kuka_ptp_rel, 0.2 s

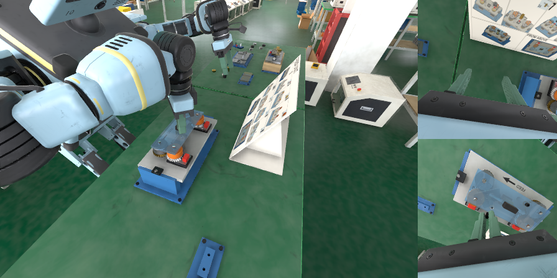R joints 136 28 -89 104 -75 95 -145, 468 -90 184, 0 0 -100, -67 74 0, 8. L joints 121 68 -67 121 -93 98 53, 478 329 196, 31 0 -95, 1 -100 0, 68. Torso joints 348. Base. Camera 683 -446 533, -25 68 -69, 93 36 2

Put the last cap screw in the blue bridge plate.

R: PTP_REL {A1 -0.15, A2 -1.24, A3 -0.18, A4 0.76, A5 -0.35, A6 -0.34, A7 -2.82}
R: GRIP(0.0)
L: PTP_REL {A1 0.11, A2 0.02, A3 0.07, A4 -0.03, A5 0.09, A6 0.08, A7 -0.04}
SET_torso({t1 -0.8})
